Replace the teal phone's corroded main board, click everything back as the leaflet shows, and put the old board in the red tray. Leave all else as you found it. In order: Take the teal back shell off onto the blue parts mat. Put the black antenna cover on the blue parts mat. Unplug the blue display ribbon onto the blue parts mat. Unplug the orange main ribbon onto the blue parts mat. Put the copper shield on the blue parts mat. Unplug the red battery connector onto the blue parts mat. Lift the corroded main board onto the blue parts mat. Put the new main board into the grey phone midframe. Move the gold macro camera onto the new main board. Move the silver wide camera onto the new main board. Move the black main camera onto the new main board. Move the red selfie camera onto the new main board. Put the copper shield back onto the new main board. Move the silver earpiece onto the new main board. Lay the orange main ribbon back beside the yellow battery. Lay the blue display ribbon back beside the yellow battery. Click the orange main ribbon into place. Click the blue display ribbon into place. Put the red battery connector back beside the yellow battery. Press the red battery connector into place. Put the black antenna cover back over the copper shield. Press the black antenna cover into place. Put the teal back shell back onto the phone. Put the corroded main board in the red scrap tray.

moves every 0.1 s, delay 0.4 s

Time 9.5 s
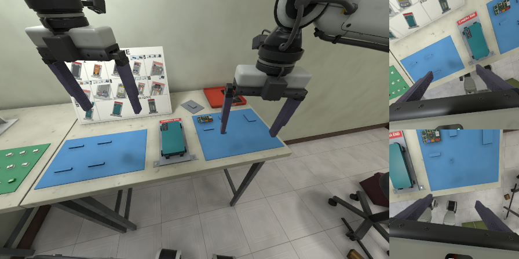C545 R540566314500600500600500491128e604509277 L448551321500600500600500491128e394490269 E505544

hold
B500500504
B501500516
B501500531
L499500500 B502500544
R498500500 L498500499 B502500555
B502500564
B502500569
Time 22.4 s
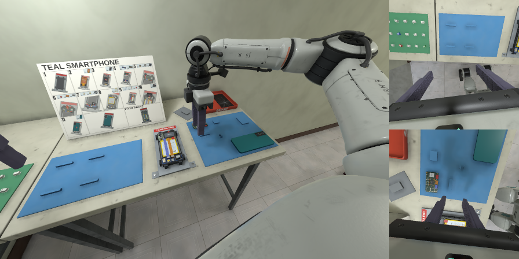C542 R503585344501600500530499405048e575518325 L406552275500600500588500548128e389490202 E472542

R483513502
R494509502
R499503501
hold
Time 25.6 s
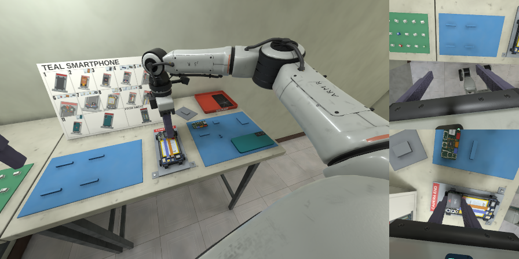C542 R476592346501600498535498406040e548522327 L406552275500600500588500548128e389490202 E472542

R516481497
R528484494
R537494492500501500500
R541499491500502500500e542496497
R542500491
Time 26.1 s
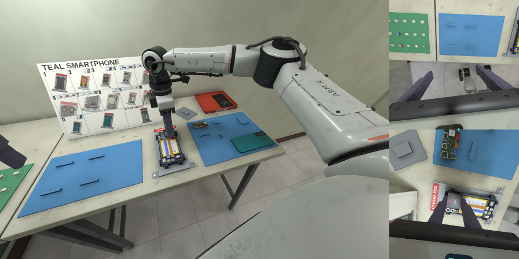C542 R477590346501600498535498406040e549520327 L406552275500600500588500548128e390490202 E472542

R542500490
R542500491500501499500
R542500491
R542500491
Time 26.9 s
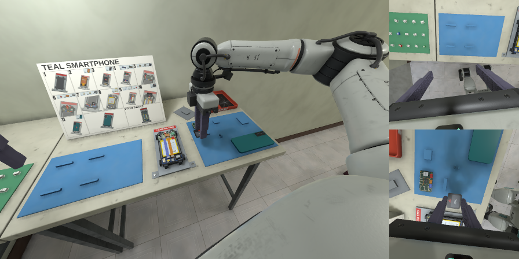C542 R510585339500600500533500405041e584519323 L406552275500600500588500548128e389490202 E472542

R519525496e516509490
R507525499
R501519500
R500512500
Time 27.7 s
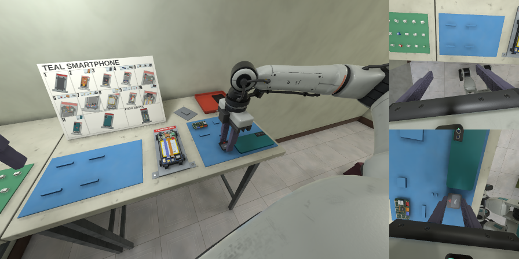C542 R533598333500600500531500405041e606528312 L406552275500600500588500548128e389491202 E472542

hold
R500501500500500500510
R500501500500500500508
hold
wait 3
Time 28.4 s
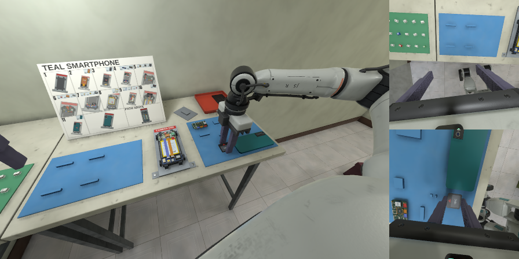C542 R533600333500600500531500405041e606529312 L406552275500600500588500548128e389491202 E472542

R500500500
R500498500
R500494500
R499490500
R499492500
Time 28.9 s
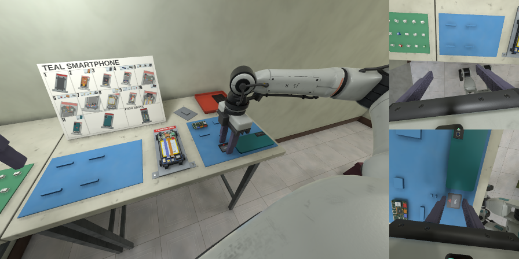C542 R533600333500600500531500405048e605529312 L406552275500600500588500548128e389491202 E472542

R500496500
hold
hold
hold
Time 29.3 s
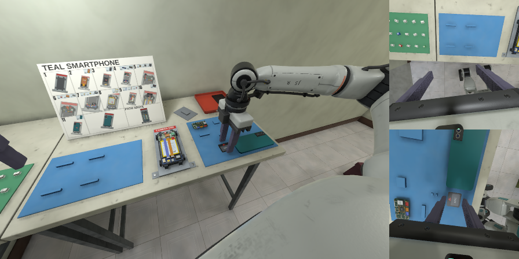C542 R533597333499600500531500405049e606528312 L406552275500600500588500548128e389491202 E472542

R497485500500500500540
R491472500499500501540
R471474498497500509540
R451484496494500519540e493495504
R440492495492500523540
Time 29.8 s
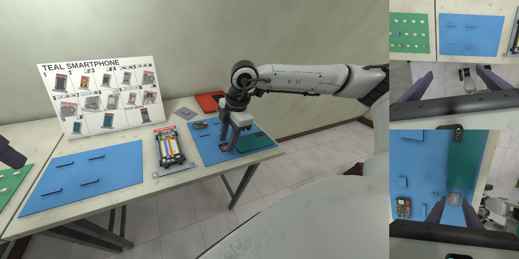C542 R533597333500600500531500405049e606528312 L406552275500600500588500548128e389491202 E472542

R434496495492500525540
R432498494491500526523
R433497494491500526500
R437499495492500526500
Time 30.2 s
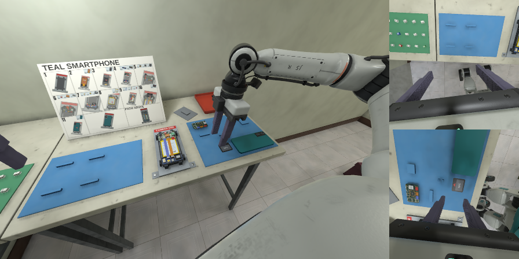C542 R521587332485599495531500405065e603525314 L406552275500600500588500548128e389491202 E472542

R445502496493500524500
R464509498496500515500e490512506
R481516499499501506500
R492512499
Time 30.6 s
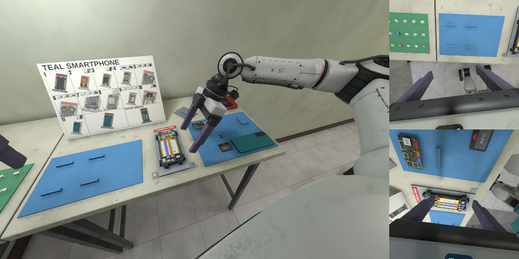C542 R492585330451585483532499405110e596529319 L406552275500600500588500548128e389490202 E472542

hold
hold
hold
hold
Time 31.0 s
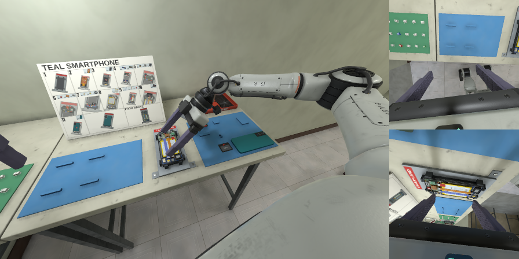C542 R475588329433571477532500405110e591534322 L406552275500600500588500547128e389490202 E472542

R500503500
R500506499
R500507499
R499505500
R499503500
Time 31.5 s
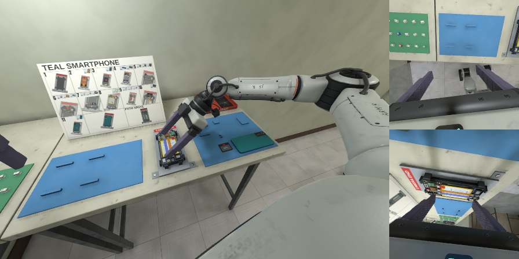C542 R474589329433571478531500405110e591535322 L406552275500600500588500548128e389490202 E472542

R500501500
hold
hold
R500500500500499500493
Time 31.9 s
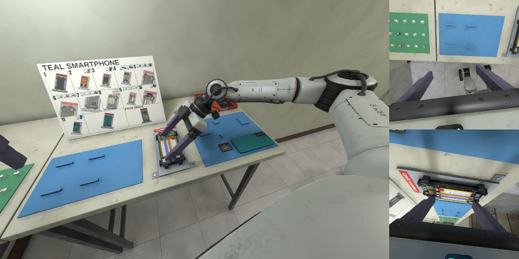C542 R474592328433571478531500405110e591536322 L406552275500600500588500548128e389491202 E472542

hold
hold
R500500500500501500493
hold
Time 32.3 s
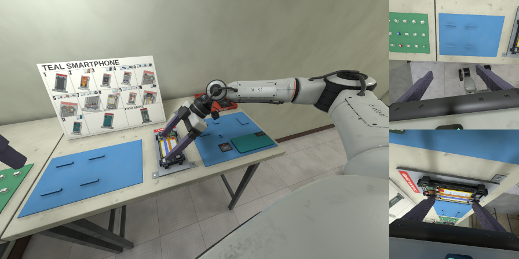C542 R474592328433571478531500405110e591536322 L406552275500600500588500548128e389490202 E472542

hold
R500500501500500500504
R500499500
R500497500
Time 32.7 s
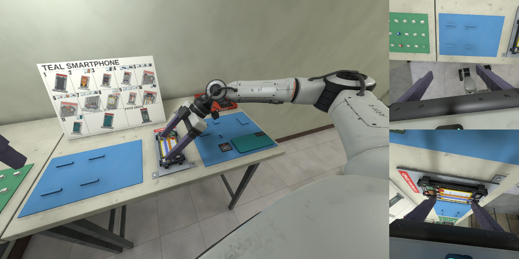C542 R474592328433571478532500405104e591536322 L406552275500600500588500548128e389490202 E472542

R500496500
R500496500
R500495500
R500494500
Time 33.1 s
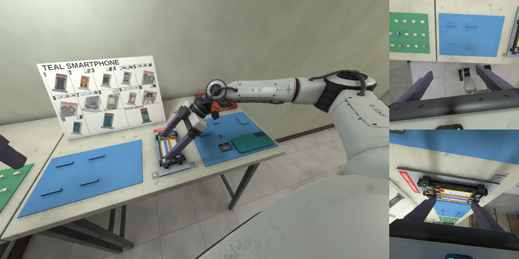C542 R474592328433571478531500405103e591536322 L406552275500600500588500548128e389490202 E472542

hold
hold
hold
R507491501500500500507
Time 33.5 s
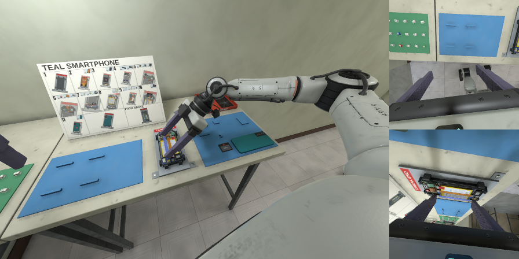C542 R474590328433571478531500405103e591535322 L406552275500600500588500548128e389490202 E472542

R516482501
R527485502
R536493503
R541499504499499500500
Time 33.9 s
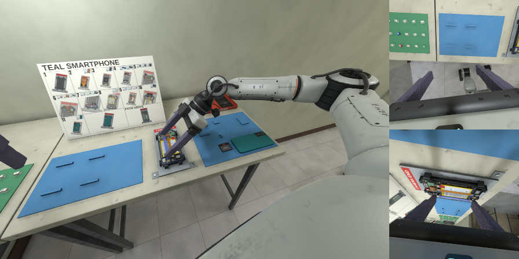C542 R475589328433571478531500405103e591535322 L406552275500600500588500548128e389490202 E472542

R541500503
R540500503
R541501503
R541501504
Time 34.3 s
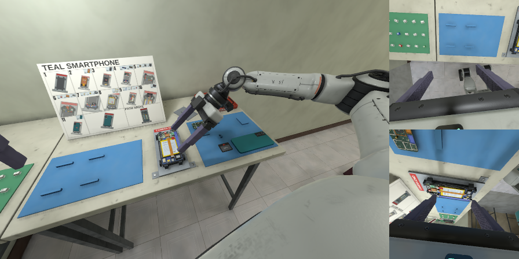C542 R488584330433571478531500405104e601534316 L406552275500600500588500548128e389491202 E472542

R540502504
R537509503
R531518502
R519524502
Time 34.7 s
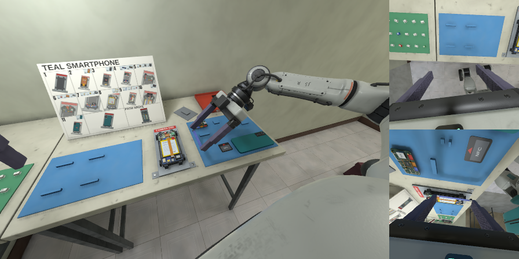C542 R506584331433570477532500405104e613536306 L406552275500600500588500548128e389491202 E472542

R508524501
R501518501
R500512500
R500508500
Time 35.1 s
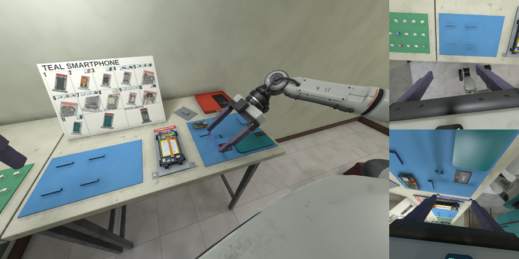C542 R521589332433570477532500405104e621537297 L406552275500600500588500548128e389491202 E472542

R500505500
hold
R500501500
hold
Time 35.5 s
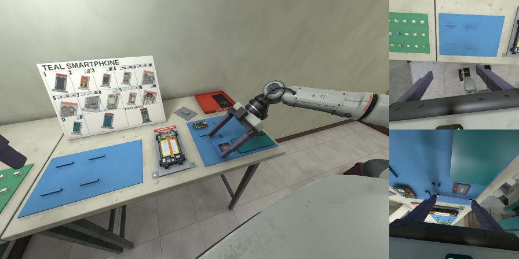C542 R522596332433571477532499405104e621538296 L406552275500600500588500548128e389491202 E472542

hold
R500501500500500500510
R500501500500500500505
hold
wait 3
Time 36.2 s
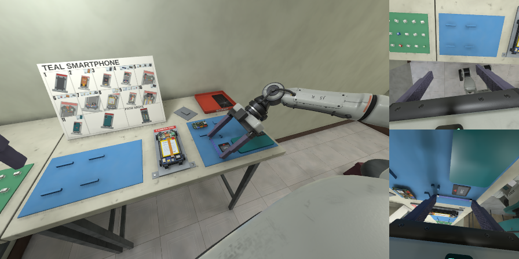C542 R522597332433570478532500405104e621538296 L406552275500600500588500548128e389490202 E472542

R500498500
R500497500
R500494500
R500491500
R500492500
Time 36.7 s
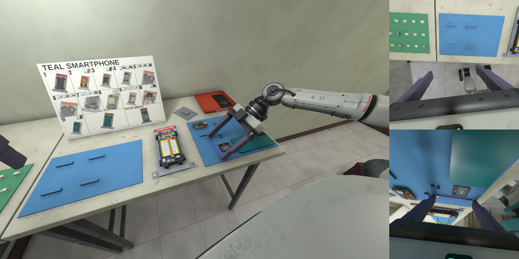C542 R522597332433571477532500405109e621538296 L406552275500600500588500548128e389491202 E472542

R500496500
hold
hold
R497487499500500500460
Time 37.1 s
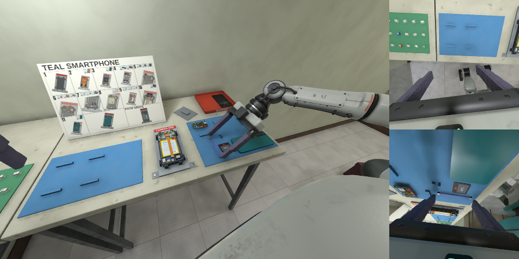C542 R522595332433570477532500405109e621538296 L406552275500600500588500548128e389490202 E472542

R494475498501499499460
R489477496506493497460
R484486494512485494460
R481494492517478491460e478491526 Le500500499
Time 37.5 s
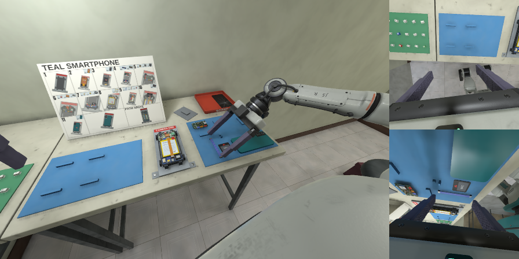C542 R522594332433571477532500405109e621538296 L406552275500600500588500548128e389490202 E472542

R479500492521474489460e472488530
R476502492523472489460e467488531
R473502491522472489461e462487531
R473501492522472489500e457484529
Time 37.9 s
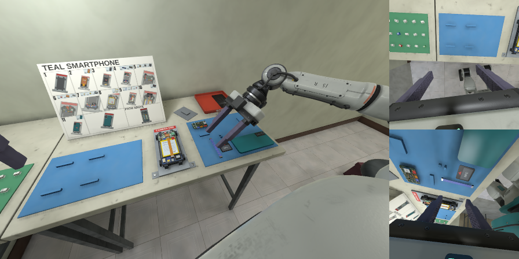C542 R517585331439576477543507410069e618537300 L406552275500600500588500548128e389490202 E472542

R473501493523472489500e456482525
R472501493523472489500
R472500493523473489500
R473500494522473489500
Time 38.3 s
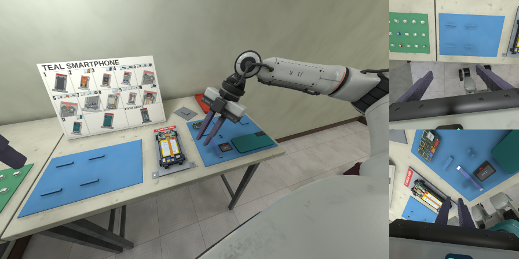C542 R507585327462591484577522440015e604531314 L406552275500600500588500548128e389490202 E472542

R474500496522473489500
R477502496520475490500
R481504496517479492500
R486510497510488496500
